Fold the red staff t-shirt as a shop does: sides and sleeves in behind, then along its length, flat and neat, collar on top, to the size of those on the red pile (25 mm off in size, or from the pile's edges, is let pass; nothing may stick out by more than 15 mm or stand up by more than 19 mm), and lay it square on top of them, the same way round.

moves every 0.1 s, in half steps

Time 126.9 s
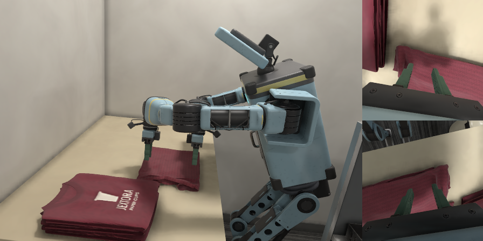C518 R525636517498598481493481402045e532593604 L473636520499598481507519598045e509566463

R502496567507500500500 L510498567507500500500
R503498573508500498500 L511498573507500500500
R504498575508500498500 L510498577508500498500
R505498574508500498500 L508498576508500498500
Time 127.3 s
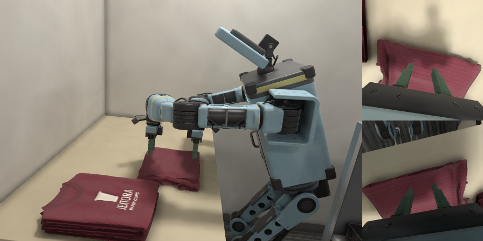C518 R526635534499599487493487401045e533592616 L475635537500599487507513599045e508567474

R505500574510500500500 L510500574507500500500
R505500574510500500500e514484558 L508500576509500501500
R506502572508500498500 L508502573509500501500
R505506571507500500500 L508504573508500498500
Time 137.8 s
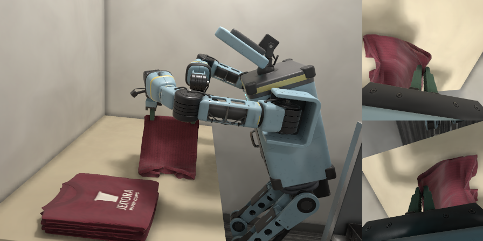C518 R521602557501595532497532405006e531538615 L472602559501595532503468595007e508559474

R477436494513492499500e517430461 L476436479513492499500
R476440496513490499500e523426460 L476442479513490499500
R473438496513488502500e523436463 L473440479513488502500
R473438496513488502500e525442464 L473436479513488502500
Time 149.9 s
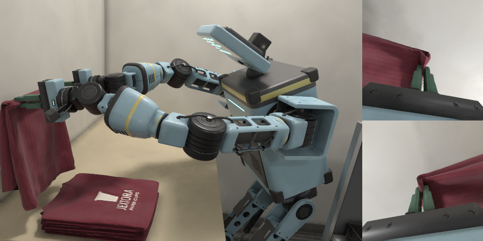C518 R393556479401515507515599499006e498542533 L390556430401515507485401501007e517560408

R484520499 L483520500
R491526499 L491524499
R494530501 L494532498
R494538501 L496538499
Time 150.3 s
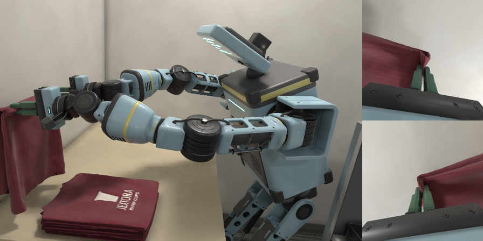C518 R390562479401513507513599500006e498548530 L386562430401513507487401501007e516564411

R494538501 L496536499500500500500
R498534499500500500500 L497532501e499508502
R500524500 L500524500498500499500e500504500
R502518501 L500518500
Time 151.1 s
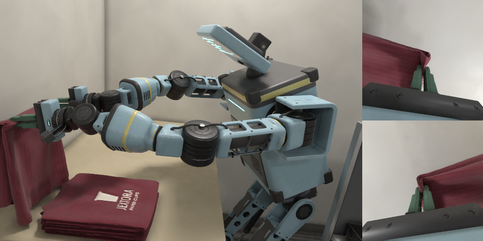C518 R389570479401514507513599499006e498553529 L385570430401514507486401501007e515567412

hold
hold
hold
hold
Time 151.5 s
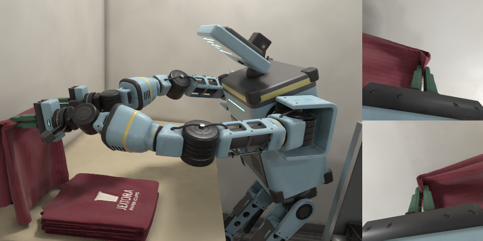C518 R389570479401514507514599499006e497552530 L385570430401514507486401501007e515567412

R500498500
hold
R500498500
hold
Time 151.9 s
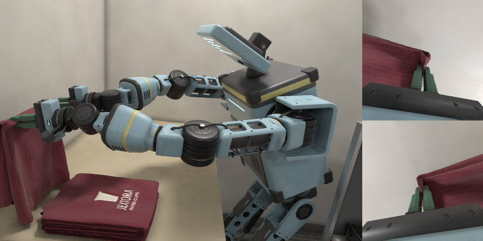C518 R389570479401514507514599499006e497552530 L385570430401514507486401501007e515567412

hold
hold
hold
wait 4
R507502500501500498500 L508502498501500498500
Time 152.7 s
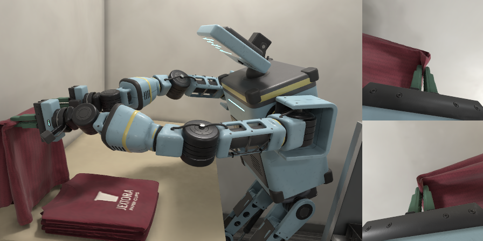C518 R389570479401514507514599499006e497552530 L385570430401514507486401501007e515567412

R517504500501500496500 L516504499501500496500
R527506499498500492500 L527506496498500492500
R536510498498500489500 L536510498498500489500
R544512496499500487500 L544514496499500487500
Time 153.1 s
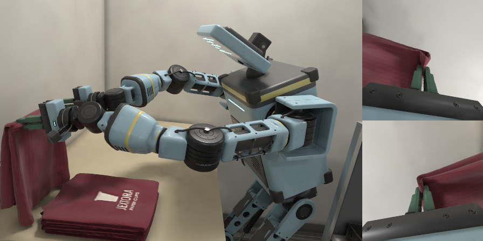C518 R394571479402520507520598498006e496546534 L391572430402520507480402502007e519567406

R552516495500500486500 L551516496500500486500
R554518496500500486500 L555518494499500484500e530494450
R554520496499500484500 L554520496499500484500e528490456
R553522497499500484500 L554522496500500486500
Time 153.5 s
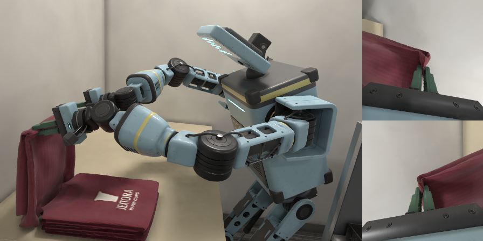C518 R406575478405530506530595498006e495540540 L402576429405531506469405502007e525567395

R550520498500502486500 L553522497499500487500
R551524496499502487500e502482508 L551526496499500487500
R551524493501500488500e503482507 L549524495499500487500
R548526497501500488500 L549524495499500487500
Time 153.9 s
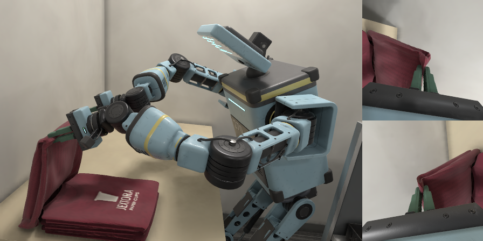C518 R415579477408538507538592497006e496536542 L412580428408538506462408503007e531567388

R548530497499500487500 L548530497499500487500
R548530497498500489500 L547528496500500490500
R549528495500500490500 L548528497500500490500
R548530497500500490500 L548530497500500490500
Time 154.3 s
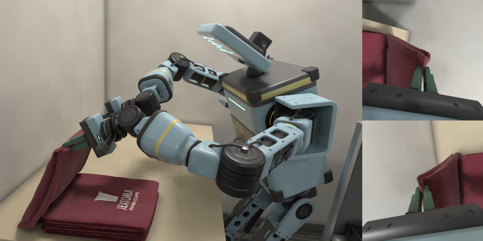C518 R426586477411546506546589497006e495535544 L423586427411546506454411503007e537569383

R548532497500500490500 L547532496500500490500
R546534497500500490500 L546534497500500490500e526500476
R547534496501500491500e502502494 L546534497500500490500
R547536496500500493500e502502494 L547536496498500492500
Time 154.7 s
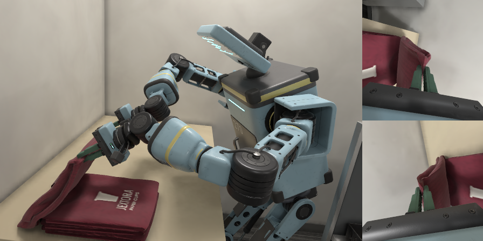C518 R438594476415553506552585496006e495536544 L434594427415553506447415504007e543570378

R544532496500500493500e501504496 L544532496500500493500
R538536497500500493500e497512493 L538534497
R531528497499500494500e499508494 L530526499501500496500
R524522497499500494500 L524522497
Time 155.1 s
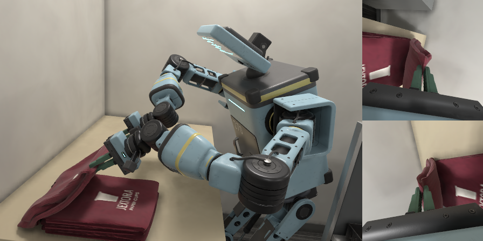C518 R446600475417556506556583496006e495538543 L442600426417556506444417504007e548571374

R517514500 L516516499499500497500
R510508500 L508508498499500497500
hold
hold
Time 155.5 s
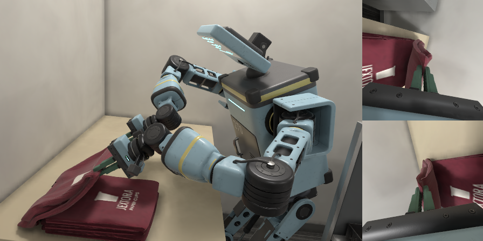C518 R448602475418557506557582496006e495538542 L445603426418557506443418504007e549572374

hold
hold
hold
hold
L501500503
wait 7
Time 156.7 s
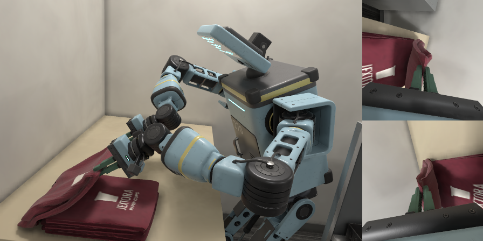C518 R448602475418557506557582496006e495538542 L445603426418557506443418504007e549572374

R504504501 L506504499
R510510500501500498500 L510510500
R517518500 L516516499499500497500
R523524499499500497500 L521522498
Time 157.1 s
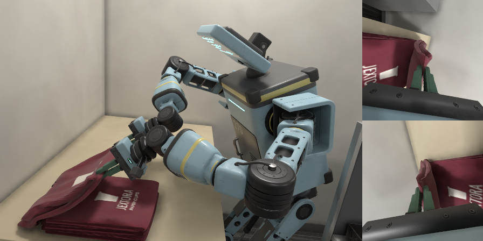C518 R451605475419558506558582496006e495539542 L447605426419558506442419504007e550573373

R528530498499500497500 L527528499499500497500
R531534497501500496500 L533534498499500497500
R533536498 L534536497501500496500
R533536498499500497500 L533538498
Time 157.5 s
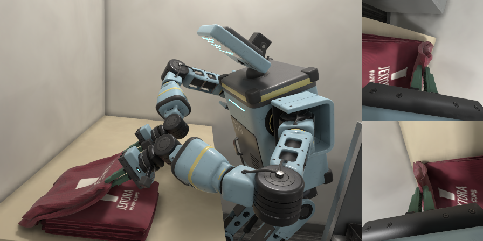C518 R457612475420559506559580496006e495542540 L454612425420560506440420504007e555575371

R533536498499500497500 L533538498499500497500
R533536498501500496500 L533536498499500497500e521506490
R536538498501500496500 L533536498499500497500e517502492
R534538497501500496500 L533538498501500496500
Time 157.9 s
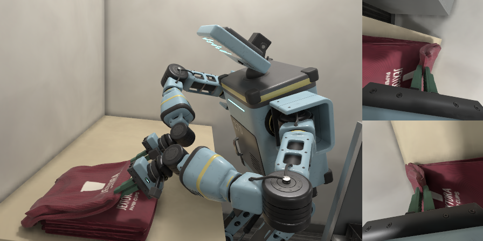C518 R465620474421561506561579496006e495547537 L461620425421561506439421504007e559577369

R531536497499500497500 L534538497
R533538498498500496500 L532538495499500497500
R533540498 L531540497498500496500
R531540497501500496500e505520482 L530538499499500494500e524526497
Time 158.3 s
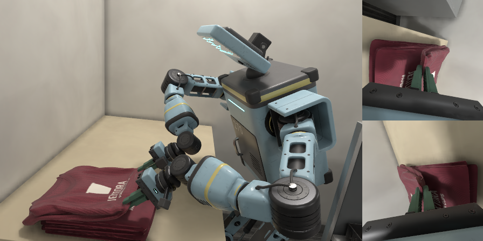C518 R471629474422563505563578495006e495552534 L468628425423563505437422505007e564580368

R531538497501500496500 L531538497e528530498
R531536497 L534536497e528526498
R530528499e500532493 L530526499e528522498
R528516498e497536501 L527518499e528518498
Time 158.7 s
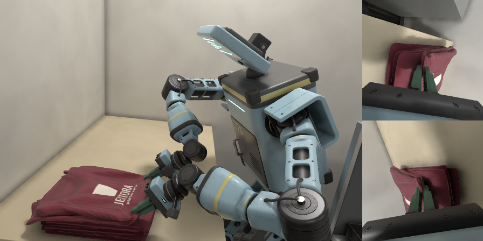C518 R478635473423564505564577495006e496557531 L474635424423564505436423505007e570586368

R526508498e500526500 L524510497e524512497
R520506499 L520506499e518508498
L513504499
R503502499
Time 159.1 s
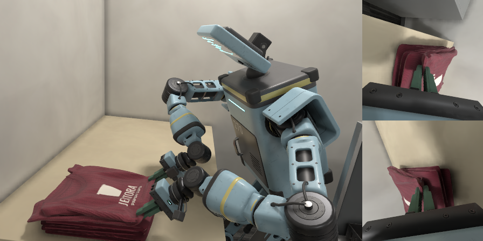C518 R481636473423564505564577495006e496560530 L478636424423564505437423505007e574588367

hold
L500502500499500497500
hold
hold
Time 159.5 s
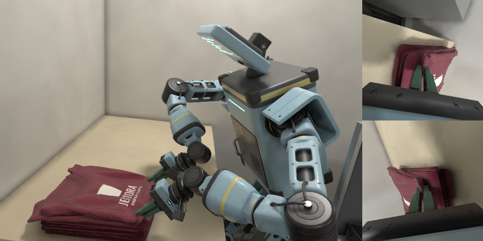C518 R481636473423564505564577495006e496561530 L478636424423564505436423505007e573588367

R506502499 L506504499
R510506500 L510508500e510508500
R513506499 L513508499e514512500
R513506499 L513506499
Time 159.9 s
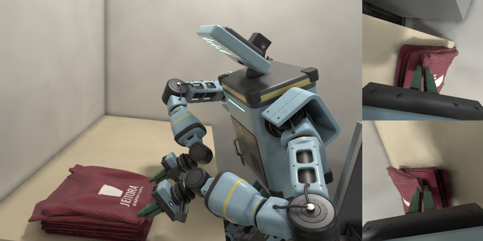C518 R483637473423564505563577495006e497561530 L479637424423564505436423505007e575589367

L508506498
hold
hold
hold
R500500500499500497516 L501502498501500498515
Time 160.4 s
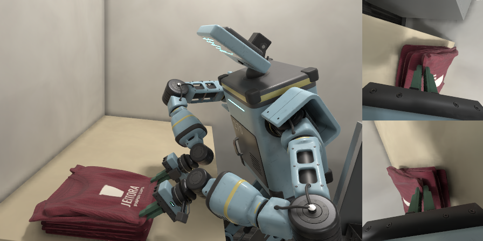C518 R483637473423563505563577495006e497562529 L480637424423564505436423505007e576589367

Le503508502
R497498501 L500502500
R497496501 L498500499
R496496499 L497498501e501506503
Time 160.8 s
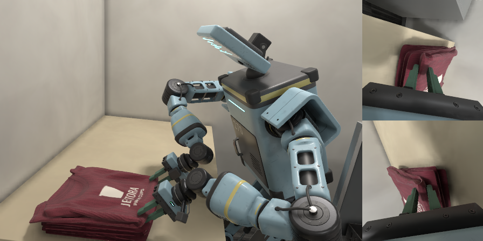C518 R483637473424564505564577495022e497561530 L480637424423564506436423504022e576590367

R497496501
R497498501
hold
hold
hold
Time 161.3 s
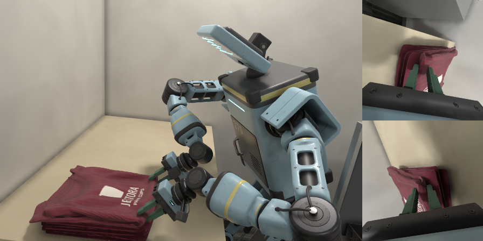C518 R483636473424564505564577495022e496561530 L480636424424564505436423504022e577591368

R498496499500500500512 L496496499500500500512
R497492501 L494492501
R500492500 L500494500
R506494499 L504494501
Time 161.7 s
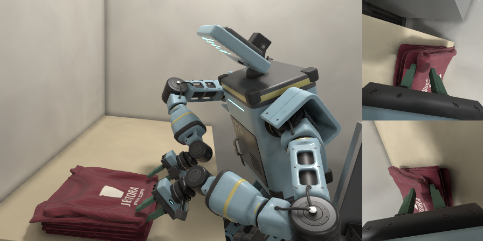C518 R483635473424564505564576495034e496560530 L479635424424564505436424505034e576590368

R516494499 L513496499
R523496499 L521496498
R524498497 L526496498
R523498499 L523496499
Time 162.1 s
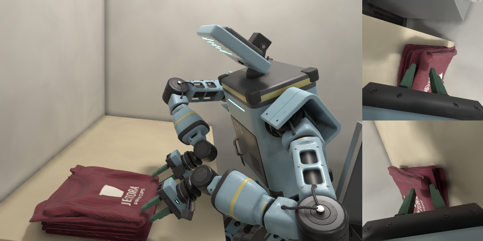C518 R487634472424564505564577495034e497560529 L484634424424564505436423504034e579589367

R523498499 L521496498
R523498499 L520496499
R520496499 L520496499
R516496499 L517496497
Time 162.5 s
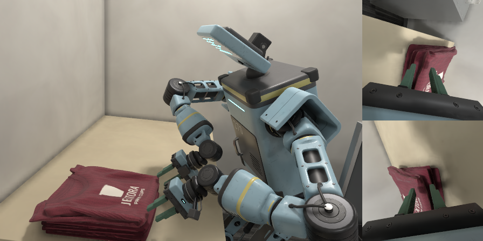C518 R492633472424564505564577495034e498560527 L488633423424564505436423505034e583587365

R513498499 L513498499
R510498500e500512500 L510498500
Re499514502
hold
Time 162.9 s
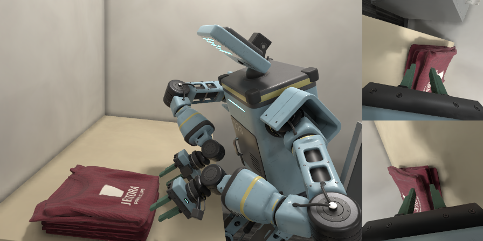C518 R493633472424564505564577495034e498562527 L490633423424564505436423504034e584585365

hold
R499494502504496498500 L498494499499500497500
R501486503509492494500 L497488501
R499478504511488491500 L496478502500500493500
